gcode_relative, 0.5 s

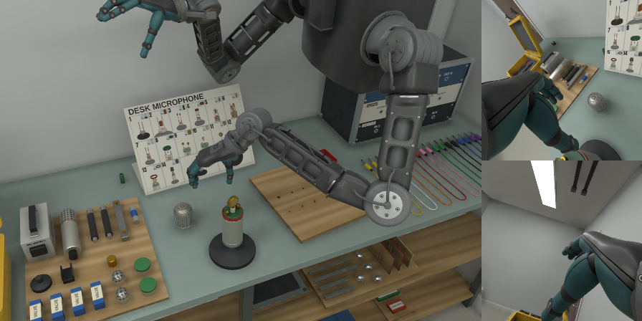R 583 -62 629, 76 31 -57, 61 -7 79, 96, tips 15 -12 123, 21 106 124, 4 106 125, -13 107 122. L 429 54 244, 1 0 -100, -90 43 -1, 75, tips 15 -1 124, 21 -92 125, 4 -92 126, -12 -92 122. Base. Camera 734 885 1009, -33 -71 -62, -91 41 2

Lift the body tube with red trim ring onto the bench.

T2 G91 G1 X-32.6 Y52.4 Z-5.9 A0.1 B0.1 C-8.1 S75.2
